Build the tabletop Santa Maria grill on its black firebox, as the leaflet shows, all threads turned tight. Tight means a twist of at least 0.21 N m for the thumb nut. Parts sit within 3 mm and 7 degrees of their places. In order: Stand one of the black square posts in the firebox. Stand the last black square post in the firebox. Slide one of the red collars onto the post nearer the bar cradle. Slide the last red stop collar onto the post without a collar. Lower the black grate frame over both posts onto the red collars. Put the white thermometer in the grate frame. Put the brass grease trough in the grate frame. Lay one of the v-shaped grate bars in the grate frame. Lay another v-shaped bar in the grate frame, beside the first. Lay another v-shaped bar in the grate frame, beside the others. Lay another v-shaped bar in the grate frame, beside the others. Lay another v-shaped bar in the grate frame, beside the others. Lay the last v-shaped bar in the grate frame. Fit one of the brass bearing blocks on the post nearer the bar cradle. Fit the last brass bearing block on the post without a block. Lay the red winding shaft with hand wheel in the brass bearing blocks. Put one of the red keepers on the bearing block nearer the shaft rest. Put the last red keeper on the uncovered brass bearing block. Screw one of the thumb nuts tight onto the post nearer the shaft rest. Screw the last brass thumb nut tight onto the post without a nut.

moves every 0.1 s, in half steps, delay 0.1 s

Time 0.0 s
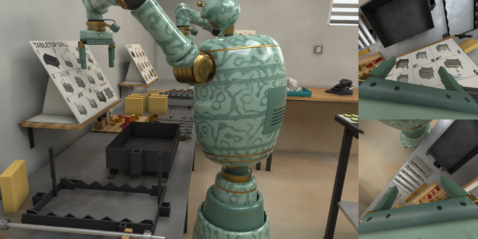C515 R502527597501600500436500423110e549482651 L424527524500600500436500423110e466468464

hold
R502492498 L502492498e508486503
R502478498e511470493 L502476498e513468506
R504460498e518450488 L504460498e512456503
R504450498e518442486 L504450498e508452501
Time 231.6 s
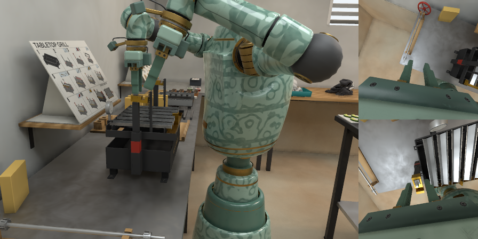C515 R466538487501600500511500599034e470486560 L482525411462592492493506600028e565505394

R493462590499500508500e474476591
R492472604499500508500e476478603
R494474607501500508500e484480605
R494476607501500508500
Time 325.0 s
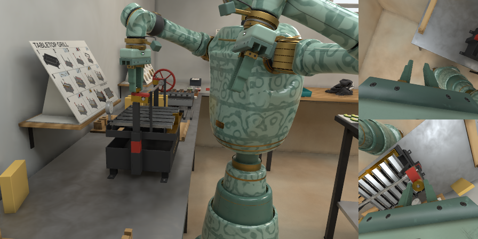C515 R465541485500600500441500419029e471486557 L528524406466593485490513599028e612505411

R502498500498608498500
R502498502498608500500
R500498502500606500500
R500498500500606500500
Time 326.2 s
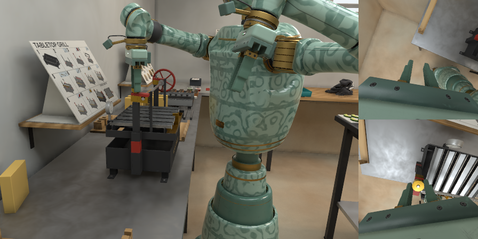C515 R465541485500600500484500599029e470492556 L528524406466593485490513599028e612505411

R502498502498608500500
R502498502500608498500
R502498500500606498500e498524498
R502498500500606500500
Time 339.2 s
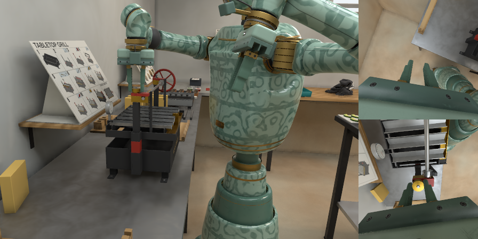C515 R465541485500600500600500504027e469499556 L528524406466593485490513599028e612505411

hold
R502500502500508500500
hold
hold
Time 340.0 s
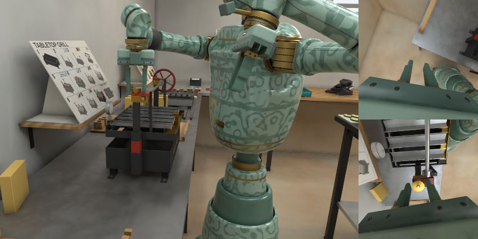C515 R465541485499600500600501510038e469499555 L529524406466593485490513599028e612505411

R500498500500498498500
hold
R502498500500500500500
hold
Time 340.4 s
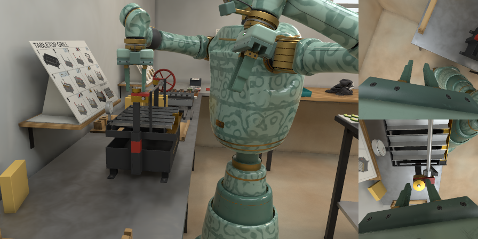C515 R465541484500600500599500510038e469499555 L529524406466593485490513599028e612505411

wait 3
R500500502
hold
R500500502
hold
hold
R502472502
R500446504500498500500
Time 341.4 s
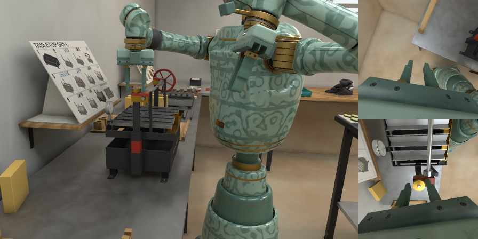C515 R465539485500600500599500510038e469498555 L528524406466593485490513599028e612505411

R498432518500490500500
R494440538500480500500
R489464562500470500500
R487490582500464500505
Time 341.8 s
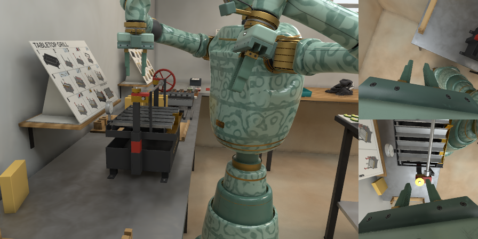C515 R463527492500600500597500524038e467490562 L529524406466593485490513599028e612505411

R485508592500462500500
R485518592502462500500
R483522592502460500500
R483524590502460500500
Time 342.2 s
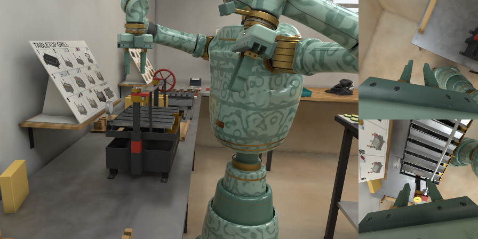C515 R460530511499600499587501550043e461491581 L529524406466593485490513599028e613505411

R485526588502462498500
R485528588502462498500
R485530588500460500500
R485530586500460500500
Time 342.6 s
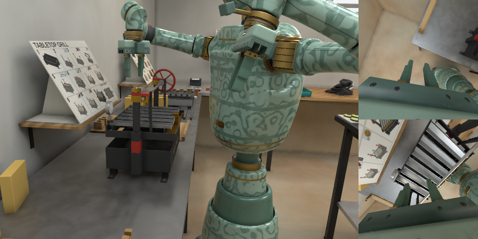C515 R457536529500600499569501572043e459494600 L529524406466593485490513599028e613505411

R485530586502462500500
R485530586502462500500
R487530588502462500500
R485530586502462500500
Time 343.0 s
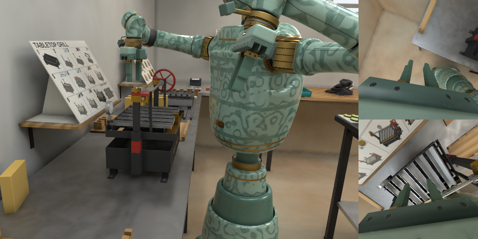C515 R454543548500600499546501589043e462497619 L529524406466593485490513599028e612505411

R485532586502462500500
R485534586500462500500
R487534586500462500500
R485534586502462500500
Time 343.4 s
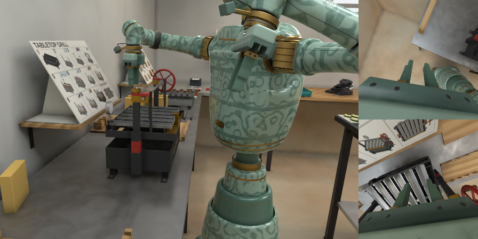C515 R451550566500600499519501598043e470501635 L529524406466593485490513599028e612505411

R485536586502462502500
R485536586502460502500
R485536584500460500500
R485538584500462500500
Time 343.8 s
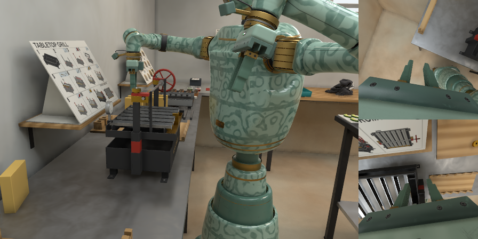C515 R448558584500600500490500599043e479504648 L529524406466593485490513599028e612505411

R487538582502462500500
R487540582502462502500
R487542582500462502500
R487542584500462500500
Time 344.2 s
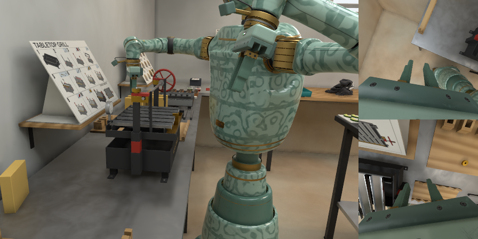C515 R445566601500600499463500593043e490508657 L529524406466593485490513599028e612505411

R487544582502462500500
R485544580502460502500
R487546580502460502500
R487548580500462500500
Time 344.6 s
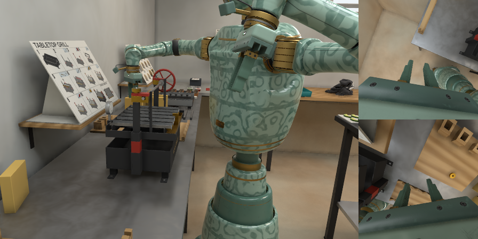C515 R442576618500600500438500578043e497509663 L529524406466593485490513599028e612505411

R487548578500462500500
R487548578500462502500
R487550576502462502500
R487550576502462502500
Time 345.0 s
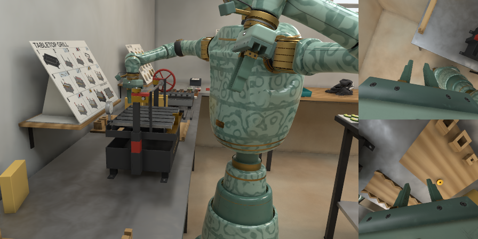C515 R440586635500600500419500558043e501510664 L529524406466593485490513599028e612505411

R487552574502462502500
R489552574500462500500
R489554572500462500500
R489552570502462502500
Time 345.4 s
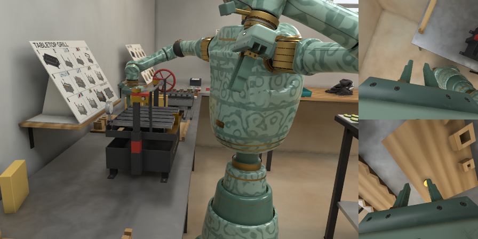C515 R437598650501600500406501533043e500511664 L529524406466593485490513599028e612505411

R489544558502468502500
R492530542500478502500
R496516520500488502500
hold
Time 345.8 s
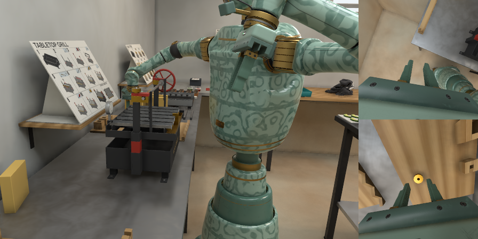C515 R435605660500600500401500516043e497512662 L528524406466593485490513599028e612505411

hold
R500498500
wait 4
R500500498
hold
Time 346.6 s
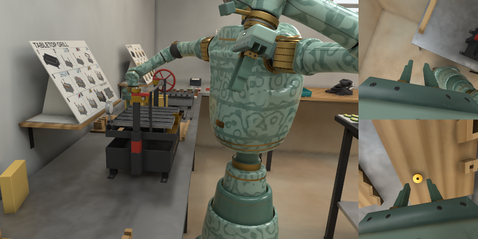C515 R435605660500600500401500516043e497512662 L529524406466593485490513599028e612505411

hold
R502500500
hold
R502502500
R500514500500500498500
R500528498
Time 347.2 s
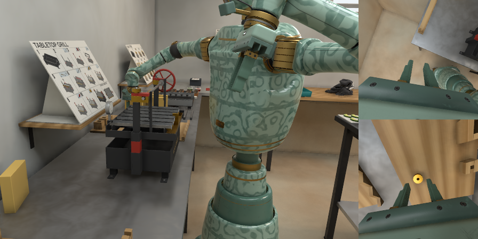C515 R436606660500600500401500516043e496513662 L529524406466593485490513599028e612505411

R500538498
R502540498
R502536500
R502526500
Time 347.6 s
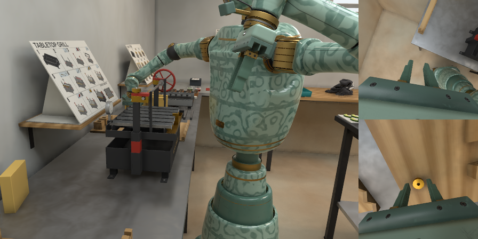C515 R436615659501600500401501516043e492515659 L529524406466593485490513599028e612505411

R500514500
hold
hold
R502498500500500500460
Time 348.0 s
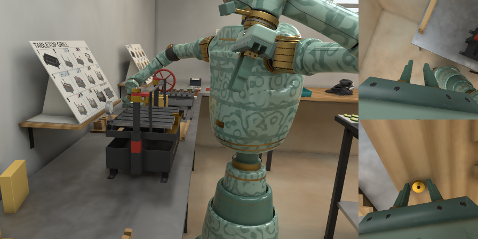C515 R436616659501600500401501516043e491516658 L529524406466593485490513599028e612505411

R500498500500500500460
R500498500500500500465
hold
hold
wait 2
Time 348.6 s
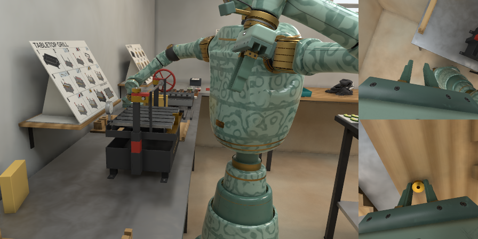C515 R436616659501600500401501516029e491516658 L529524406466593485490513599028e612505411

hold
hold
hold
R500498502
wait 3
R500478496500498500500
R500454490500494500500
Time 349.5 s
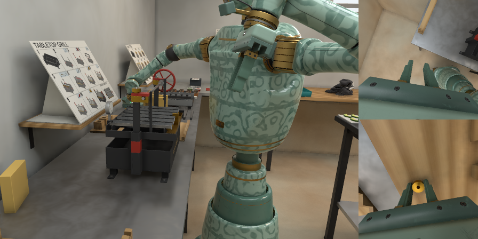C515 R436616659501600500401501516029e492516659 L529524406466593485490513599028e612505411

R500436466500484500500
R499430442500472498500
R497428430500466498500
R495426426500464500500
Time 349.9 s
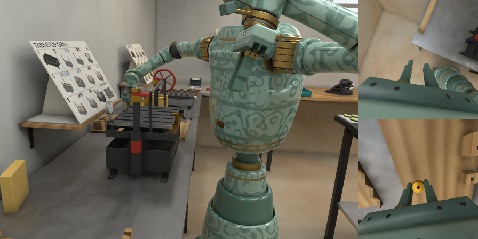C515 R435602651501600500400501501029e497512662 L529524406466593485490513599028e612505411

R497426426500464500500
R499426424500464498500
R501426424500464498500
R501424424500462500500
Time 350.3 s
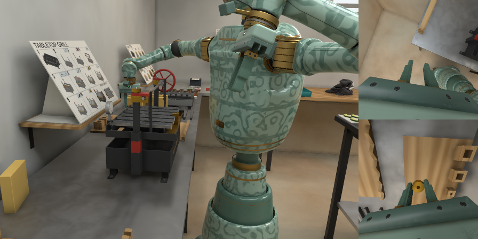C515 R434587636500600501403501476029e497510662 L529524406466593485490513599028e612505411

R503424426500462500500
R507426428500464498500
R509426428500464498500
R511426428498462500500
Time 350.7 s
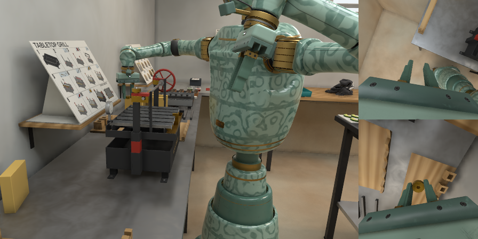C515 R435571620500600501413501451029e493509660 L529524406466593485490513599028e612505411

R515426428498464500500
R519426428500464498500
R521424430500464498500
R525424432500462500500e468476474
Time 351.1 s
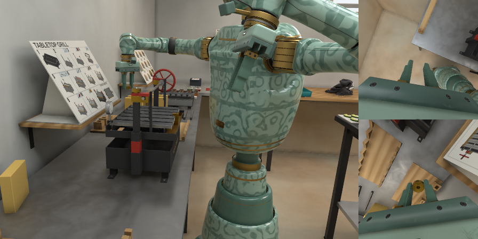C515 R438556605500600501429500430029e487507656 L529524406466593484490513599028e612505411

R533428436500464500500e470474474
R543430438500464500500e474472476
R555434443500464498500e482476478
R565438449500462498500e488472482
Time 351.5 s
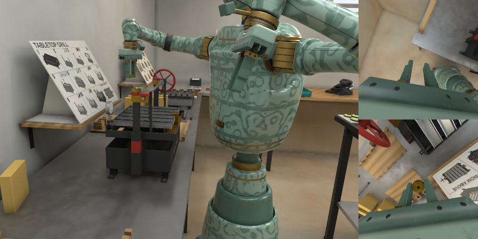C515 R446541592499600501450500413029e482501651 L528524406466593485490513599028e613504411

R576446457500464498500
R582454459500464498500
R582472461498466498500
R574492465498468498500
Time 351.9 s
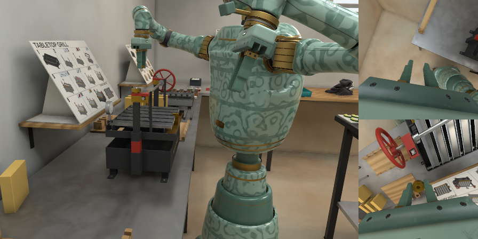C515 R461530583499600501475500403029e480496648 L529524406466593485490513599028e612505411

R552514477500476498500
R526526488500484498500
R510520496498492498500
hold
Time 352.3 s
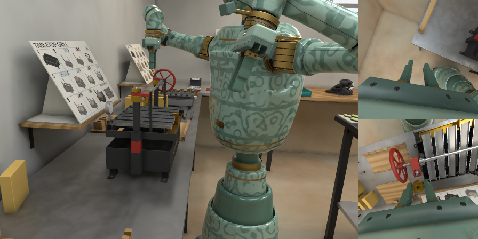C515 R470533579500600501490500400029e479497647 L529524406466593485490513599028e612505411

R500500500
hold
hold
hold
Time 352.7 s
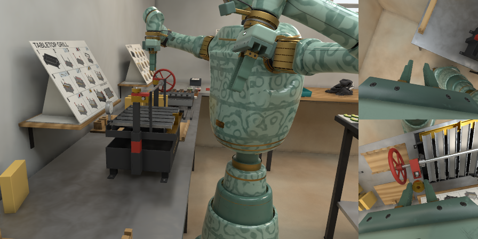C515 R470534578500600500490500400029e479497647 L529524406466593485490513599028e612505411

hold
R510502500
R518504498
R522506498
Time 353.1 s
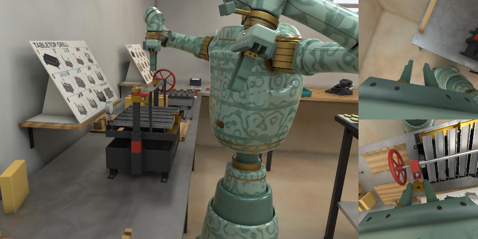C515 R472534578499600500490500400029e479497647 L529524406466593485490513599028e612505411

R518506500
R512510500
R506512500
R500514500
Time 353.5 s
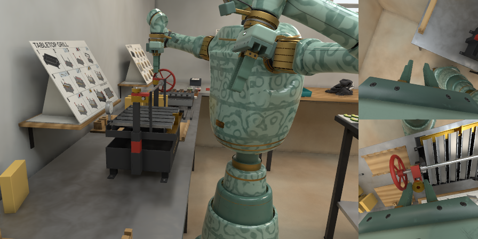C515 R475536578500600500490500400029e480498648 L529524406466593485490513599028e612505411

R496512502
R498512502
R502512500
R502508500
